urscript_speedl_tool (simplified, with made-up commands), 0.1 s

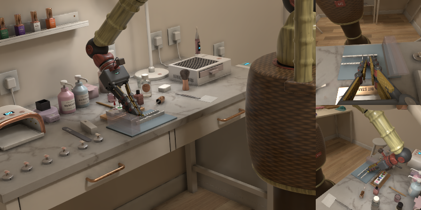R -126 640 1729, 46 74 -50, -73 0 -68, 10. Camera 676, -3 34 94, 100 7 0

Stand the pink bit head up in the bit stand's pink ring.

speedl(in_tool([0.000, 0.000, 0.000, 0.00, 0.00, 0.00]), a=5)
rq_move(241)
